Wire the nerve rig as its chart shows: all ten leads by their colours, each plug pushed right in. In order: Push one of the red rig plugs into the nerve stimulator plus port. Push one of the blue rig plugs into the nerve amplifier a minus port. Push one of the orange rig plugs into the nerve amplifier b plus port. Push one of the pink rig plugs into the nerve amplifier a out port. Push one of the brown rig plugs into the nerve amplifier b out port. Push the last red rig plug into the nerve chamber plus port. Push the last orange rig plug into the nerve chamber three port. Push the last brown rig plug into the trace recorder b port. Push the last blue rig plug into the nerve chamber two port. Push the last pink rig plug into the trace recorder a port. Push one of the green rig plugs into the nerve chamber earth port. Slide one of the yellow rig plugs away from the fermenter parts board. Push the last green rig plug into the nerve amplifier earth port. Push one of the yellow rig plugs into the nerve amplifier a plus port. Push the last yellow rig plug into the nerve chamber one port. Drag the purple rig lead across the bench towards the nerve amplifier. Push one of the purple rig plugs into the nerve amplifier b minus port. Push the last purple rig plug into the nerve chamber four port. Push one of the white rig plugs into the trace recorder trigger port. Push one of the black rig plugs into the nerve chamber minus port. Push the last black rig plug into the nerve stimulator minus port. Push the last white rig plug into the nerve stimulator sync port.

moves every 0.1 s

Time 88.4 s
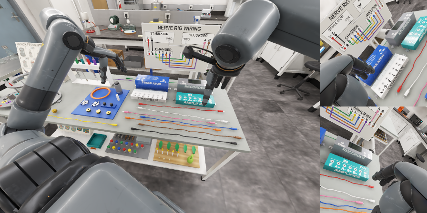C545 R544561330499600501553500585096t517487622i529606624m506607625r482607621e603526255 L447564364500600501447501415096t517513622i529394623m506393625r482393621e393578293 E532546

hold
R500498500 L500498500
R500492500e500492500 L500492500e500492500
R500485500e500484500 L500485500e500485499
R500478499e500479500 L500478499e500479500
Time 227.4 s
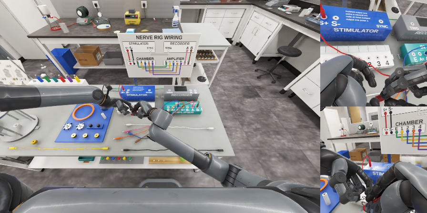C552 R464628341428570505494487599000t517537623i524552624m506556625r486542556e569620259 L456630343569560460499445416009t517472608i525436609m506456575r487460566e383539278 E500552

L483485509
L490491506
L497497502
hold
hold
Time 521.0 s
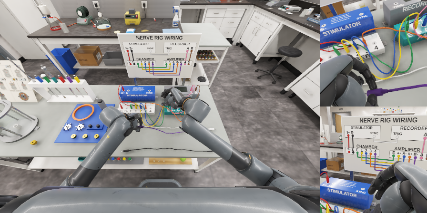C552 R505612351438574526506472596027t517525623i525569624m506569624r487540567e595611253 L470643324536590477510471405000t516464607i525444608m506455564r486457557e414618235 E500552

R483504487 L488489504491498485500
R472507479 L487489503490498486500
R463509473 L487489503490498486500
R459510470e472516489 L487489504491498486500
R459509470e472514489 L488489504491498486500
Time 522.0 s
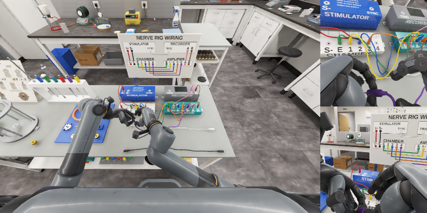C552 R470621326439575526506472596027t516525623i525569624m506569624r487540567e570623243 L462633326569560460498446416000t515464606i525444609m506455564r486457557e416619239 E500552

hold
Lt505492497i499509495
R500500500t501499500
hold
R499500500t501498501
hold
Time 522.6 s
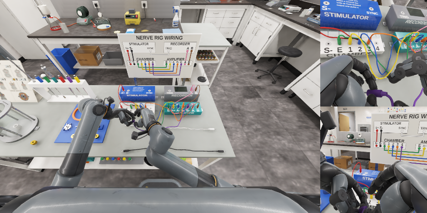C552 R470621325438575526506472596026t516526623i525569624m506569624r487540567e570623243 L462633326569560460498446416000t515464607i525444609m506455564r486457557e416619239 E500552

Rt502498501
hold
hold
Rt501498500
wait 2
Rt500498500
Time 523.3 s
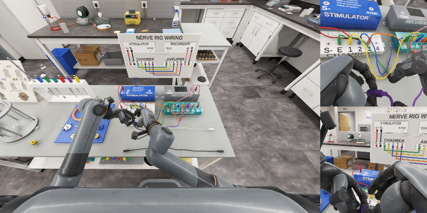C552 R470621325438575526506472596027t517525624i525569624m506569624r487540567e570623243 L462633326569560460498446416000t515464607i525444609m506455564r486457557e416619238 E500552

hold
R498501499501501499500
R495503498503502497500
R492506497504504494500 Lt505491496i499509494
R491507497505505493500
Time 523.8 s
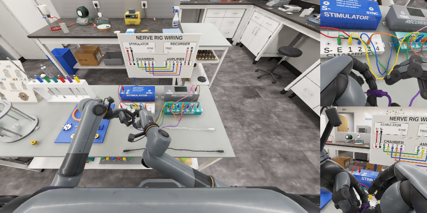C552 R468622325443576530508468595027t517525623i525569624m506569624r487540567e567623242 L462633326569560460498446416000t516464607i525444609m506455564r486457557e416619238 E500552

R490508497504504494500t500498501e489502502
R491511499502503496500e497500511
R492511502e502498516
R495508502t501495501e503498511
Rt501494501e501499503 L502498500t507492496
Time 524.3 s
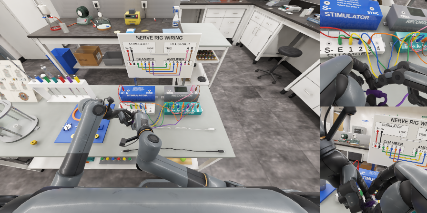C552 R465626325449578536510464593024t516528623i525569624m506569624r487540567e565623246 L461633326569560460499446416000t515463606i525444609m506455564r486457557e416619238 E500552

Rt501493501
hold
Rt501493501 Lt503491497i499509495
hold
Rt501503500i500496500m500495500
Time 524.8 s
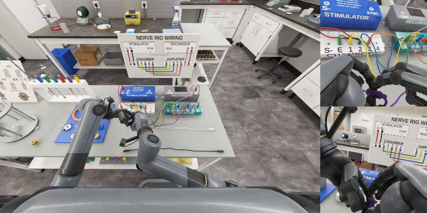C552 R465627325449578536510464593029t517524624i525569624m506569624r487540567e565623246 L462633326569560460498446416000t514463606i525444609m506455564r486457557e416619238 E500552

Rt500505500
Rt500505500i500496500m500495500
Rt500504500i500496500m500495500
Rt501504500i500496500m500495500
Rt501504500i500496500m500495500
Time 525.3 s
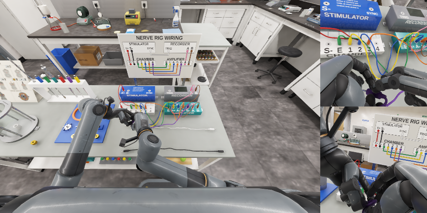C552 R465627325449578535510464593015t516530623i525562625m506561625r487540567e565623246 L462633326569560460498446416000t513463606i525443609m506455564r486457557e416619239 E500552

Rt501504500i500495500m500495500
Rt501505500i500495500m500495500
Rt501506500i500495500m500501500
Rt501506500i500495500m500501500
Rt501507500i500500499
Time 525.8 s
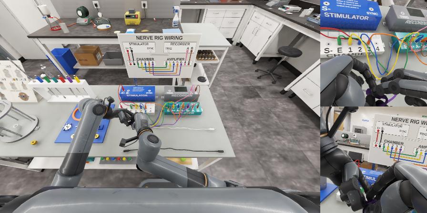C552 R465627325449578535510464593008t516533624i524557625m506559625r487540567e565623246 L462633326569560460498446416000t513463606i525443609m506455564r486457557e416619239 E500552

Rt501508499i500501499
Rt502507498i500496499m500497499
Rt503517494i499489498m500491496r500500498 Li499511494
Rt505526489i499484495m500487494r500500497
Rt505530486i499483493m500485492r500500497
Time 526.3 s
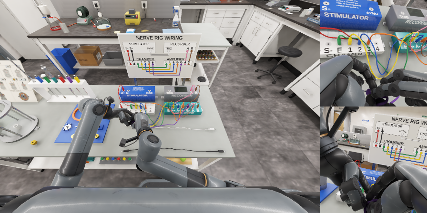C552 R465627325449578535510464593002t515538624i524554625m506557625r487540565e565623246 L462633326569560460498446416000t513463607i525444609m506455564r486457557e416619239 E500552

Rr500500497 Lt505491496
Rr500500497 Lt505493497i499509495m500500501r500501501
Rr500500497 Lt504500499i500502498m500501505r500502504
Ri499484493r500500497 L500500500t503507501i500495499m500500506r500501505
Lt503508502i501493500m500501508r500502507
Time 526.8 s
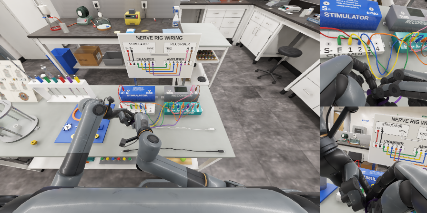C552 R465627325449578535510464593000t514539623i524553625m506557625r487541560e565623246 L462633326569560460498446416000t515465607i525442609m506456568r487459560e416619239 E500552

Rr500501497 Lt503508502i501493500m500500507r500501507
Lt503507501
Lt503506501i500499500m500500502r500500502
Ri499491496r500501499 Lt503506501
hold
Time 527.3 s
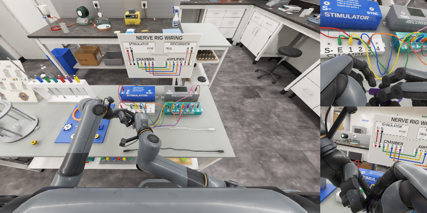C552 R465626325449578536510464593000t513541622i523546622m506559625r487542557e565623246 L462633326569560460498446416009t517472607i526436609m506456575r487460567e416619239 E500552

L501499500
L496495503t503502500
L489489507
L484485510t502500500
L482484511t502498499
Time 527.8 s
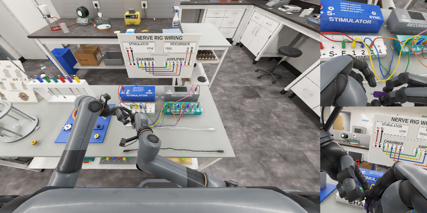C552 R465627325449578536510464593000t513541622i523546622m506559625r486542557e565623246 L458629329569560460498446416012t519475608i526436609m506456575r487460567e414618242 E500552

Rt507523490i500494497m500485493r500501499 L486488508t499497500
Rt506518493i500496498m500487494 Lt498497500
hold
hold
L500500500
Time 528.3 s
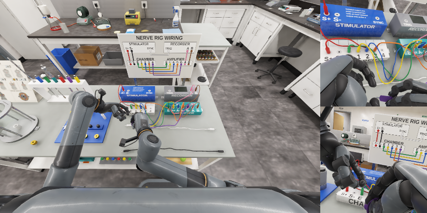C552 R465627325449578536510464593000t513540622i523546622m506559625r486543556e565623246 L454626331569560460498446416009t517472608i526436609m506456575r487460567e413617244 E500552

R500500500 L499500502502499503500
R501500501 L497500503504499507500
R504500508499498497500 L496500504505499511500
R507499518499496492500 L495501506507498514500
R511499530498495488500 L495501507508498516500
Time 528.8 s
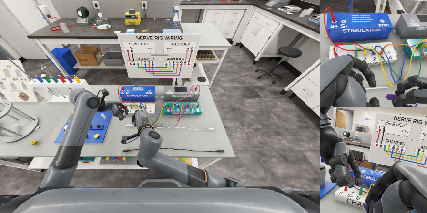C552 R466627329452581533505464593000t513540622i523546622m506559625r486543556e565623250 L452627333560573467508453412009t517472608i526436609m506456575r487460567e410616245 E500552

R514500539496494484500 L495501507508498516500
R515499542496494483500e501487545 L495501507508498516500
R515498542496493483500t506522491i500495497m500486493 L495502506508498516500
R515498542496493482500t506520492i500496498m500486494 L495502506508497515500
R514498541497493482500 L495501506508498515500
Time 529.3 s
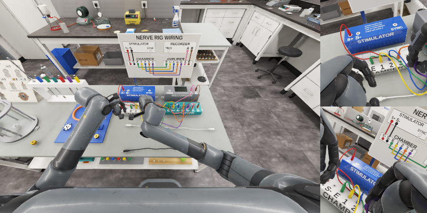C552 R474627348473593523486472595000t513541622i523546622m506559625r486543556e565615272 L449628336538590479522469407009t517472608i526436609m506456575r487460567e406613245 E500552

R514500541497493483500t506522490i500494497m500485493 L495502506508498516500
R514505540496494484500t507525489i499493497m500483492 L495502507508498516500
R512521532497495487500t506524489m500484492 L496503507508498516500
R508536521498497491500t507525489m500483492e498492510 L496503506508498515500
R504538510500498495500t507526488i499492496 L496502504506498512500
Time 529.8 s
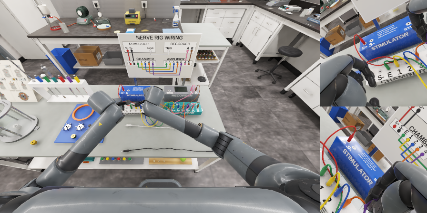C552 R482635368500599515468486594000t513541622i523546622m506560626r486543556e563606286 L445629341508600496532494405009t517472608i526436609m506456575r487460567e403611247 E500552

R501529502 L497501503504499509500
R500516498 L499501501502499505500
R500506499t506520492i500496498m500485494
Rt506518493m500486494
hold
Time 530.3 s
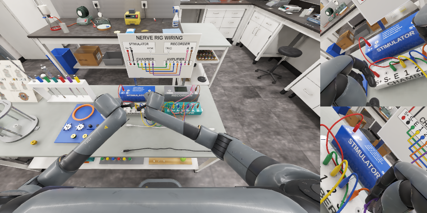C552 R482643369502599516467486593000t513541622i523546622m506560626r486543556e563607285 L444630342499600500534500406009t517472608i526436609m506456575r487460567e403610249 E500552

L500500500
R499501498
R498502497
R498503497
R499505499
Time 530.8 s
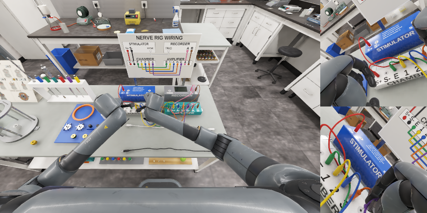C552 R482644368502599516467485593000t513541623i523546622m506560626r486543556e563608284 L444630342500600500534500406009t517472608i526436609m506456575r487460567e403610249 E500552

R499506500
R500506501
R500505501
R500506500
R500506499
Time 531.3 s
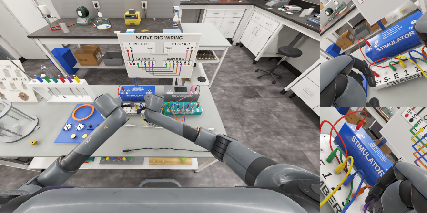C552 R482647368501599516467485593000t513541623i523546622m506560626r486543556e562608284 L444630342500600500534500406009t517472608i526436609m506456575r487460567e402610249 E500552

Rt506520492
Rt506523490i500494497m500484492
Rt507526488i499493496m500483491
Rt507527487i499492496m500482491
R501504500
R501506499
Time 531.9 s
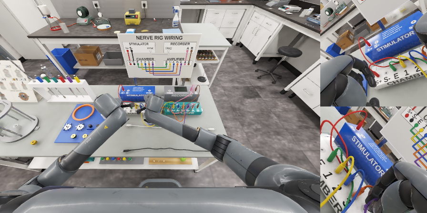C552 R482647368501599516467485593000t513541622i523546622m506559625r486543556e562608284 L444630342500600500534500406009t517472608i526436609m506456575r487460567e402610249 E500552

R502509499
R503511499
R503514499
R502514499
R503516498
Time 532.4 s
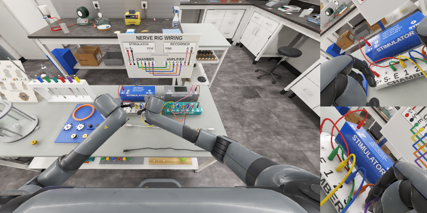C552 R482649368501598518467484593000t513542622i523545622m506560625r486543556e562609283 L444630342500600500534500406009t517472608i526436609m506456575r487460567e402610249 E500552

R503518498
R503519499
R502519500
R500517500
hold
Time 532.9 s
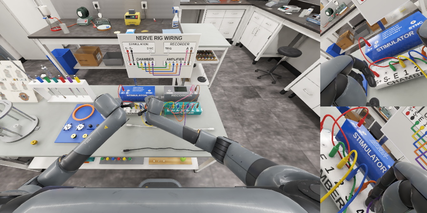C552 R482650369501598518467483593000t511544621i523542620m506560625r486543556e562609283 L444629342499600500534500406009t517472608i526436609m506456575r487460567e402611250 E500552

hold
R500516500498500501500
R502517498502500504500
R504519496504500507500
R504519498498500507500
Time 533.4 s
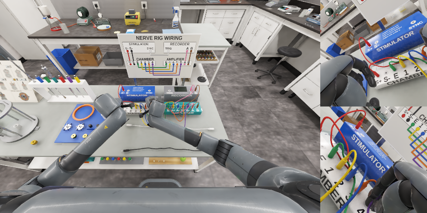C552 R483651368497597522468478592000t511545621i523542620m506560625r486543556e565611280 L444629342500600500534500406009t517472608i526436609m506456575r487460567e402610250 E500552

R503518503490500505500t509522490i500496498e503497504
R500517505486500500500
R497514506486499495500
hold
R498514503495500498500
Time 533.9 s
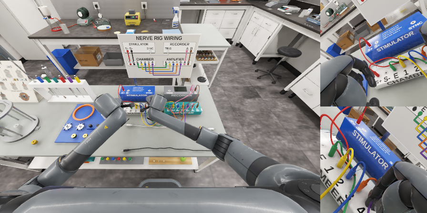C552 R483652369495600509468490594000t512546620i523541620m506555624r486543556e563608286 L444629343499600500534500406009t517472608i526436609m506456575r487460567e402611250 E500552

hold
hold
R497515499503500497500
R496516497508500495500
R496517497505499496500
